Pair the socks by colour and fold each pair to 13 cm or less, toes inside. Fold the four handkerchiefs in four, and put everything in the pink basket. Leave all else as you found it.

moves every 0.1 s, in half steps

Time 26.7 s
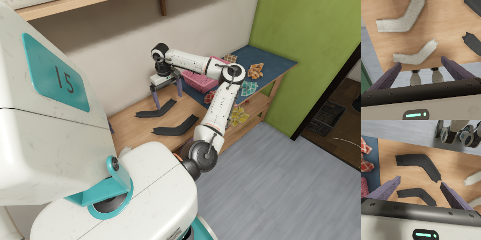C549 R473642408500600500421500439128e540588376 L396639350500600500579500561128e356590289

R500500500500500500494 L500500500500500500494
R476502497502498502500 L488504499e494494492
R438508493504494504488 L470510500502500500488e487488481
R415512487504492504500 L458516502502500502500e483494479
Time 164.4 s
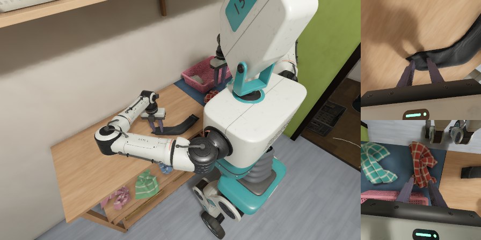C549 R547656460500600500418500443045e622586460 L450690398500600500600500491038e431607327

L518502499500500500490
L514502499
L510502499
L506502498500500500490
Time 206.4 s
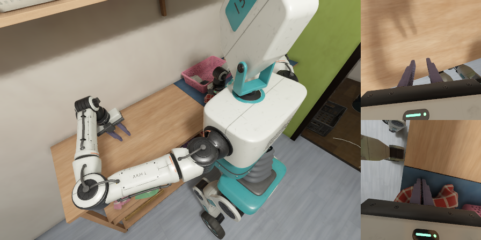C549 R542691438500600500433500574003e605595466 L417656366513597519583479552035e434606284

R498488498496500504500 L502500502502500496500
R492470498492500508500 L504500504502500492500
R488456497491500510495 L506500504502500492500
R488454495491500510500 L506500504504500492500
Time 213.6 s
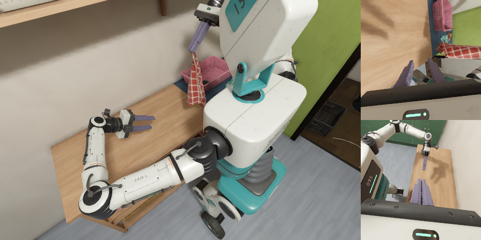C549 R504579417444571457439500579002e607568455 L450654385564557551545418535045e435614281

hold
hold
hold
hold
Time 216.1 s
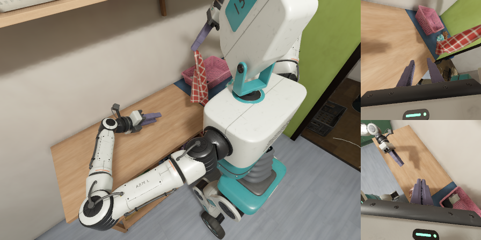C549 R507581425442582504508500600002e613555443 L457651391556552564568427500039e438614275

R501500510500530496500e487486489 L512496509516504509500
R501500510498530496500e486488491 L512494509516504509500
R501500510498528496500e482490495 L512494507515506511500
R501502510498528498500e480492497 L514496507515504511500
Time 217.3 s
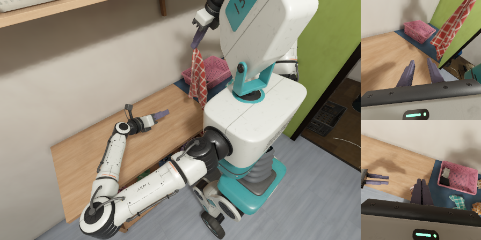C549 R508581431463586535568500573002e600547435 L467647395552541575582451470039e440614270

R502500508500528498500 L516496507515504511500
R500500508500530498500 L518498509513504511500
R500500508500530498500 L518496509515506511500
R499500510500532500500 L516496509517506511497
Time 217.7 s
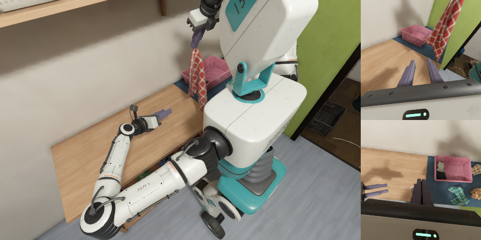C549 R508582433473587542583500555002e595543430 L470647397551536578584462462033e441614270

R497500510500532500500 L516496507517504511500
R500500508500532500500 L518496507517504511500
R498500508500532500500 L516498509515504513500
R500500508500530500500 L516498509515506513500
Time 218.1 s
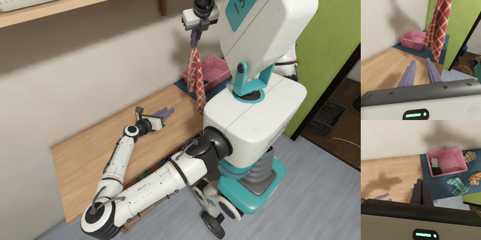C549 R507581435482587547593500536002e589541425 L474646399551532580586474456033e441615270

R498500508500530500500 L518498509517506511500
R498500508502532500500 L518498509517504511497
R498500508502532500500 L518498507517504513500
R498500508500532500500e471496474 L518498507517506513500
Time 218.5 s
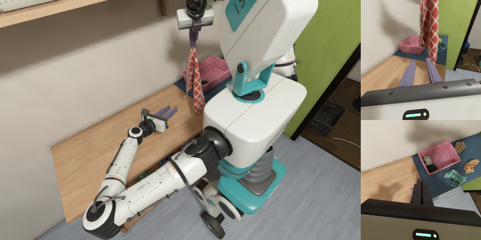C549 R507581437495586550600500510002e582540421 L478645401551525582586490449033e440617271

R498500508500532500500 L518498509517506511500
R498500508500528500500 L516496509515504511500
R500500504500518500500 L510498505510502507500
hold
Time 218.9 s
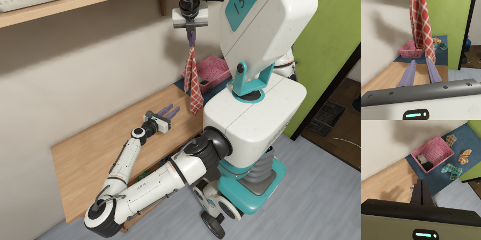C549 R507581438504587550600500492002e576540417 L481645402552520583585500447033e440619272

hold
hold
hold
hold
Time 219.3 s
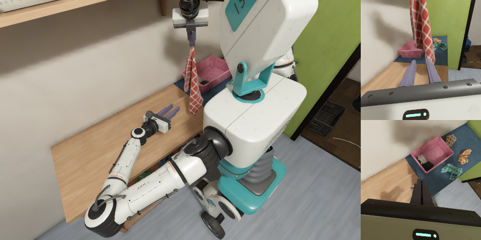C549 R507581438504587550600500493002e576540417 L481645402552520583585500447030e440619272

hold
hold
hold
hold
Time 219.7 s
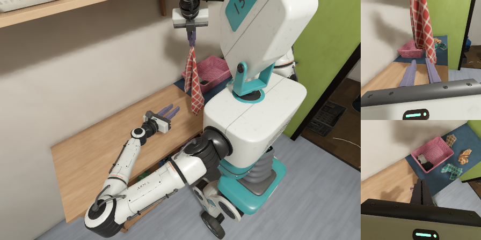C549 R507581438504587550600500493002e576540417 L481645402552520583585500447030e440619272

hold
hold
hold
hold
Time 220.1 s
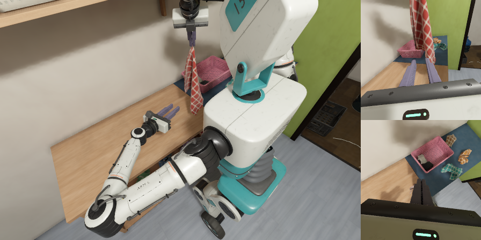C549 R507581438504587550600500493002e576540417 L481645402552520583585500447030e440619272

hold
hold
hold
hold
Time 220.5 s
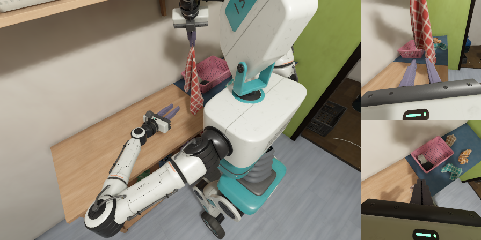C549 R507581438504587550600500493002e576540417 L481645402552520583585500447030e440619272

hold
hold
hold
L510490531
L519482557502500500500
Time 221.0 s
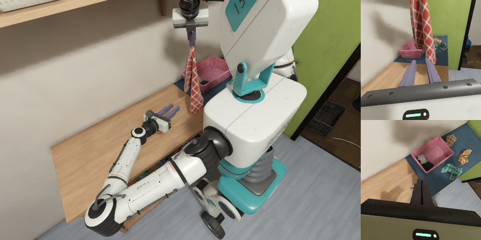C549 R507581438504586550600500493002e576540417 L482644405552520583585500447030e439620275

L520482565502500498500
L521484559502500498500
R500500500 L521486553504498498500
L521492549
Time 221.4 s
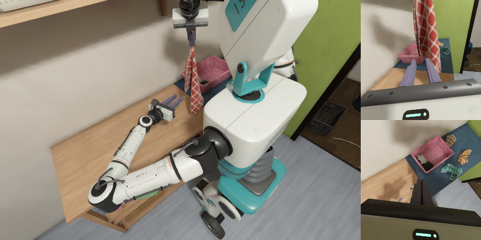C549 R507581438504586550600500493002e576540417 L486641418553518583585500447030e433624289

L522498543
L522500539500500500500
L520500535
L518502533
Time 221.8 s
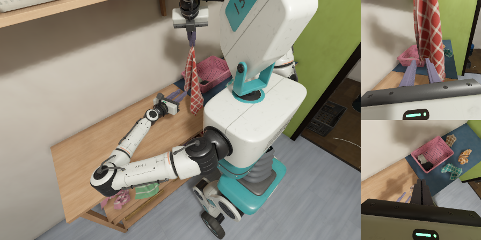C549 R507581438504586550600500493002e576540417 L491640427553517583585500447030e431623300

L518504529
L519504525
L511502515
hold
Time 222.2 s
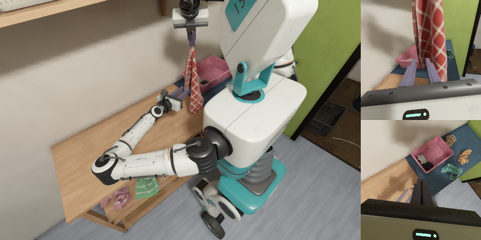C549 R507581438504587550600500493002e576540417 L495641433552517583585500447030e430620308

hold
L498500498500500500491
L498500496500500500483
hold
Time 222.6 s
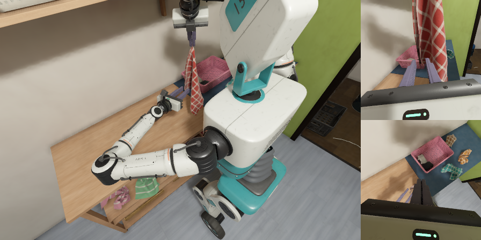C549 R507581438504587550600500493002e576540417 L495641432552517583585500447030e430621307

hold
hold
L498500500
hold
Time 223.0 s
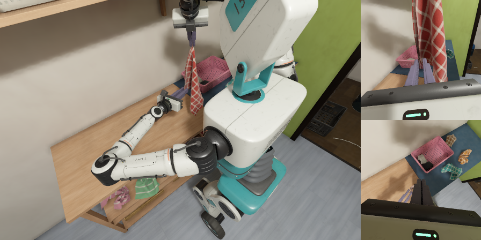C549 R507581438504587550600500493002e576540417 L495641432552517583585500447013e430621307

hold
hold
L500500500500500500487
hold
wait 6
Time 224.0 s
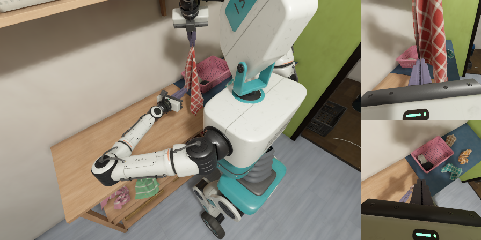C549 R507581438504587550600500493002e576540417 L494641432552517583585500447002e430621307

hold
hold
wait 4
R504506498492508502500 L491496487494504504500e497470490
R510512499486516503500 L479492475487506509500e497450482
